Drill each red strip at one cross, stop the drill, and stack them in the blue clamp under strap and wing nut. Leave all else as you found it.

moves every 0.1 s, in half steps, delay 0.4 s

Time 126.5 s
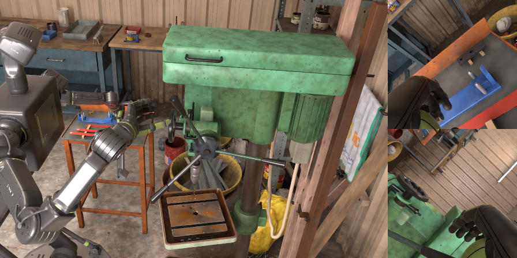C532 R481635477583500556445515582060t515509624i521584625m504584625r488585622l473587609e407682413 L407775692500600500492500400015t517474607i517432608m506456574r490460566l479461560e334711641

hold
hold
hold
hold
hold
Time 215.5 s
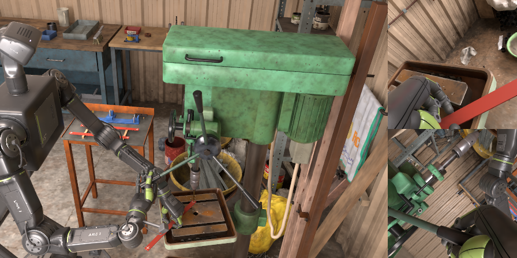C532 R470701493501422563525561575000t517555619i525558625m505539620r488544619l473550609e387735447 L488792515494599491415500552007t517469607i518438608m507455563r490457556l478458551e414726579

hold
hold
R510516488
R510516488499502498500
hold
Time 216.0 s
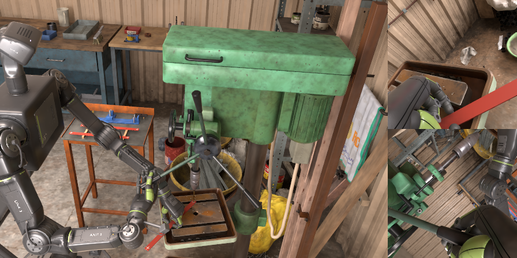C532 R471702493499422563526561575000t517554619i525558625m505539620r488544619l473550609e388735448 L488792515494599491415500552007t517469607i518438608m507455563r490457556l478458551e414726579

hold
R510516488499504498500
hold
hold
R510516488
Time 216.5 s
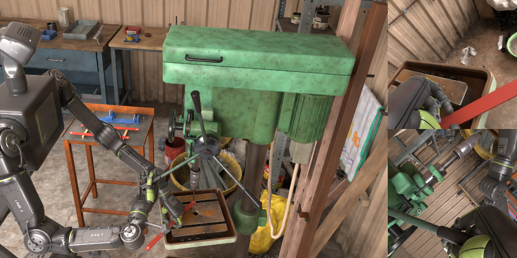C532 R471703493498422563526560575000t517555619i525558625m505539620r488544619l473550609e389734448 L488792515494599491415500552007t517469607i518438608m507455563r490457556l478458551e414726579

R510516488499504498500
hold
hold
hold
hold
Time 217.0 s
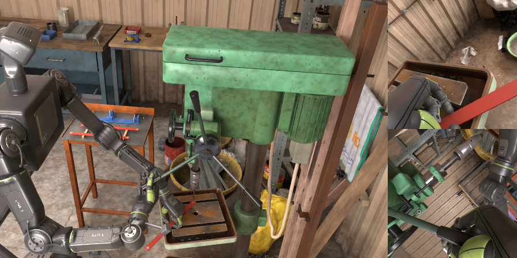C532 R471703493497423563527560575000t517554619i525558625m505539620r488544619l473550609e389734448 L488792515494599491415500552007t517469607i518438608m507455563r490457556l478458551e414726579

hold
hold
hold
hold
hold
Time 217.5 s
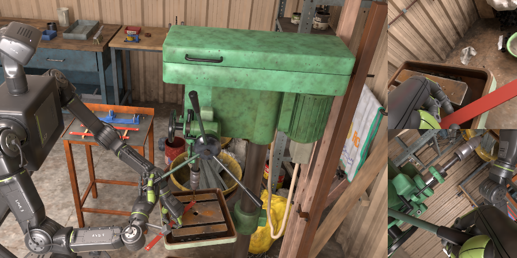C532 R472704493497423563528560575000t517555619i525558625m505539620r488544619l473550609e389734448 L488792515494599491415500552007t517469607i518438608m507455563r490457556l478458551e414726579

R508510488
R508512488499502498500
hold
R508512488
R508512488499504498500
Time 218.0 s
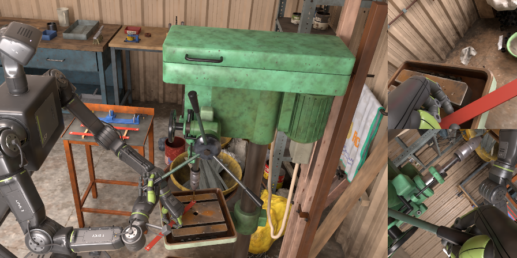C532 R472704493497423563528560575000t517555619i525558625m505539620r488544619l473550609e389734448 L488792515494599491415500552007t517469607i518438608m507455563r490457556l478458551e414726579

R508512488
R508512488
R508512488
R508512488501502497500
R508514488
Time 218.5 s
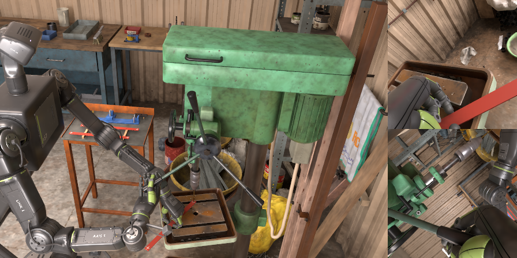C532 R472705493496423563529560575000t517555619i525558625m505539620r488544619l473550609e390734448 L488792515494599491415500552007t517469607i518438608m507455563r490457556l478458551e414726579

hold
R508514488
R510514488499504498500
hold
hold
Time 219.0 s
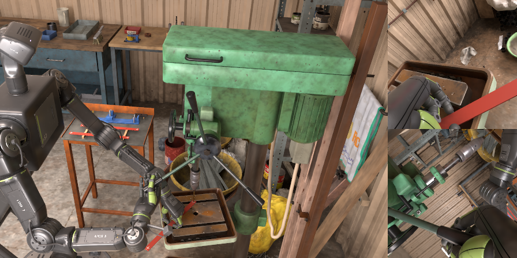C532 R472705493494423563530559575000t517555619i525558625m505539620r488544619l473550609e391734449 L488792515494599491415500552007t517469607i518438608m507455563r490457556l478458551e414726579

R510514488
R508514488499502498500
R504506488t503520488
R502504489499502498500
R502504489499504498500
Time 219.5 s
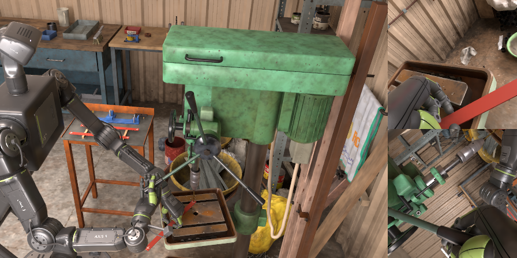C532 R473706493494423563530559575000t517555619i525558625m505539620r488544619l473550609e391734449 L488792515494599491415499552008t517470607i518439607m507455563r490457556l478458551e414726579

hold
R502504489499502498500
R504504488
R504504488499502498500
R502504489499504498500
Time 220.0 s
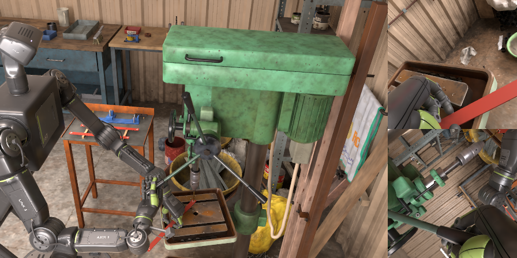C532 R474707493493423563531559575000t517555619i525558625m505539620r488545619l473550609e392734449 L488792515494599491415500552008t518470607i518439607m507455563r490457556l478458551e414726579

R502504489499504498500
R504504488
hold
hold
hold
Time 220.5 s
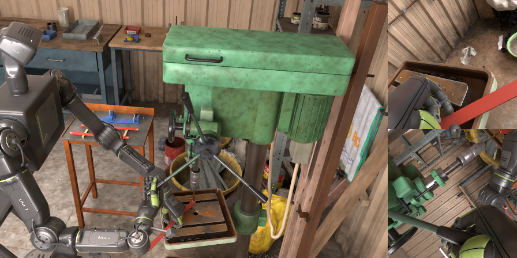C532 R474708493492423563532558575000t517555619i525558625m505539620r488545619l473550609e393733450 L488792515494599491415500552008t518470607i518439608m507455563r490457556l478458551e414726579

hold
hold
hold
Lt500494497i501506498
hold
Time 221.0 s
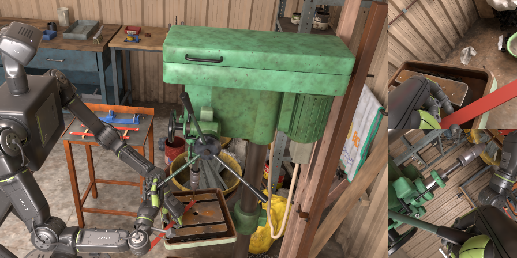C532 R474708493492423563532558575000t517555619i525558625m505539620r488545619l473550609e393733450 L488792515494599491415500552008t518470607i518439608m507455563r490457556l478458551e414726579

hold
hold
hold
R494488489500502506500
R485474489500502517500
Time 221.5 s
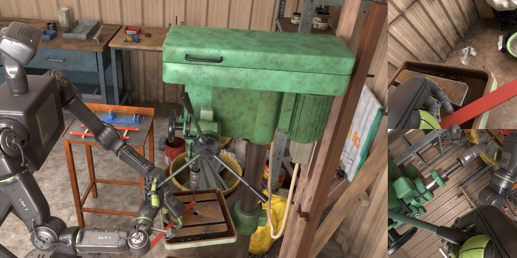C532 R474708493492423563532558575000t517555619i525558625m505539620r488545619l473550609e393733450 L488792515494599491415500552008t518469607i518439608m507455563r490457556l478458551e414726579

R477456489500504528500
R471442492503504535500e454508474
R471424492504502545500e460500466
R473408491503502554500e468488448
R481396490503502559500
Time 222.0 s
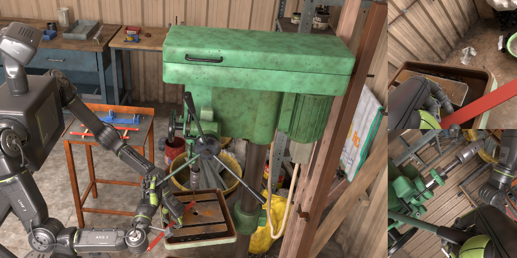C532 R473706493496422563528560575000t517555619i525558625m505539620r488545619l473550609e390734449 L488792515494599491415500552008t518469607i518439608m507455563r490457556l478458551e414726579

R492392490503502561500
R505388490503502561500
R517390487503502561500
R531394486504502563500
R544396486504502563500
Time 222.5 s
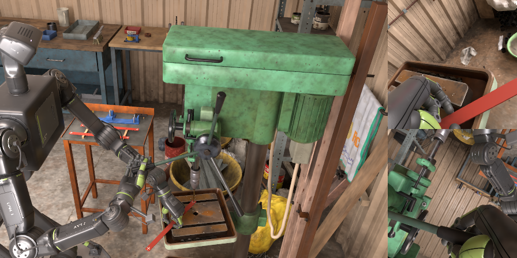C532 R466684494530426560501564577000t516556619i525558625m505539620r488545619l473550609e381732437 L488792515494599491415500552007t518469607i518439608m507455563r490457556l478458551e414726579

R556402483504502563500e580392468
R566410482503502561500t503519489m500498499r501498499e582396491
R574422481503502559500
R576434480503502554500
R571452480503502548500
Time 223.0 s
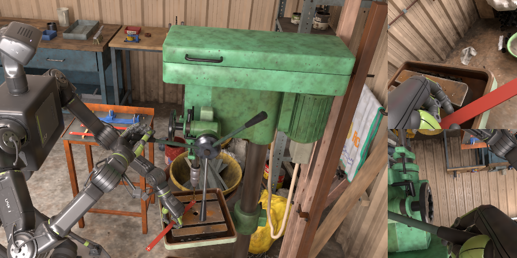C532 R474653493569456557464547580000t516556619i525558625m505539620r488545619l473550609e400704417 L488792515494599491415500552007t518469607i518439608m507455563r490457556l478458551e414726579

R563466479502502540500r499500500 L500502500
R546478481500500528500 L500496500
R532488482501500519500 L498490501
R517498483r501498499 L494484500t500496497i501505497
L488482502t499498498i500504498l500500501
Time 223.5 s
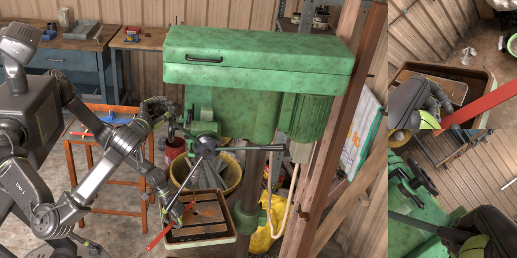C532 R491637492582489555448523582000t517555619i525558625m505540621r489545619l473550609e415684421 L488792515494599491415500552007t518469607i518439608m507455563r490457556l478458551e414726579

R500506483498500501500 L476484509i500503498m500501502r500501502l501501502
L466482517
Ri494479491m500497498r500499500 L461474521t500498498i501505498
L462468523t500497498i501505497
L465468520i501506497m500500499r499499499l500500499
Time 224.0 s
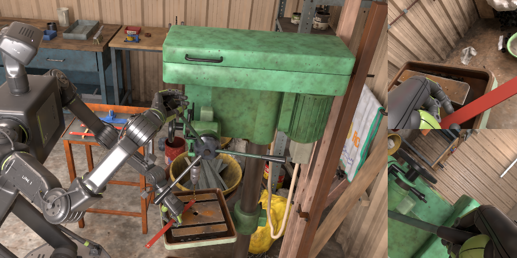C532 R498633491583501555445513583000t517555619i525558625m505540621r489545619l473550609e421676425 L487790516494599491415500552007t518469607i518438608m507455563r490457556l478458551e413727582

L473472512t500496498
L485482506t500495497i501507496m500499499r500499498l500499499
Lm500499499
hold
hold
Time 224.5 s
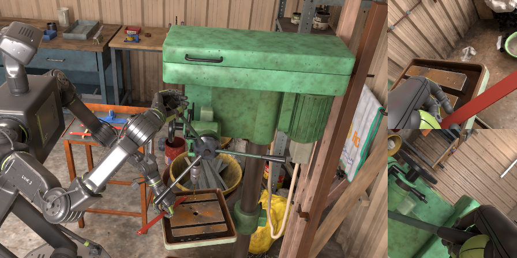C532 R498633491583502555445514583000t516556619i525558625m505539620r489545619l473550609e421676425 L478783522494599491414500552007t517469606i518438608m507456565r490458558l479459552e406732593

hold
hold
hold
L500498494
hold
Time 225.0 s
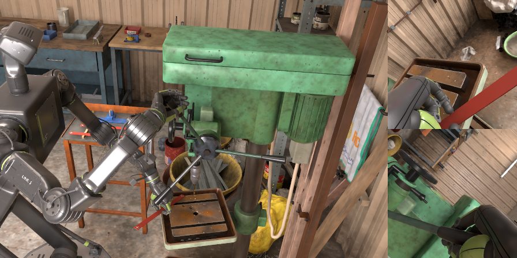C532 R498633491583502555445513583000t516556619i525558625m505539620r489545619l473550609e421676425 L476781524494599491415500552007t517469607i518438608m507455563r490457556l478458551e405732595

hold
hold
hold
hold
Rt504518489m500499499r500498499
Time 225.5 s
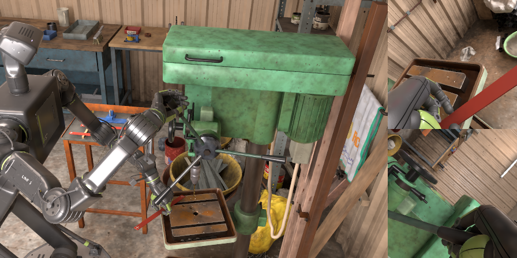C532 R498633491583502555445513583000t516556619i525558625m505539620r489545619l473550609e421676425 L476781523494599491415500552007t517469607i518438608m507455563r490457556l478458551e405732594

hold
hold
hold
L498496501500498500500
L494492519501492497500
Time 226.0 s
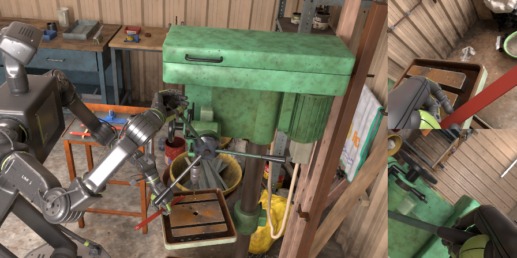C532 R498633491583502555445513583000t516556619i525558625m505539620r488545619l473550609e421676425 L476781523494599491415500552007t517469607i518438608m507455563r490457556l478458551e405732594

L488486543503486497500
L481480569503480497500e467504555
L479478591502472495500
L476474612504466492500
L472470619505464492500
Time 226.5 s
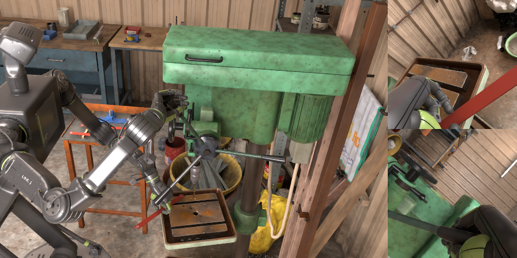C532 R498633491583501555445514583000t517556619i525558625m505540620r488545619l473550609e421676425 L476781525495599491413500550007t517469607i518438608m507455563r490457556l478458551e404732596

L472468624506462493500
L472470626506462493500
L470470626506462493500
L472468626504460492500
L472468624505460492500e443470558
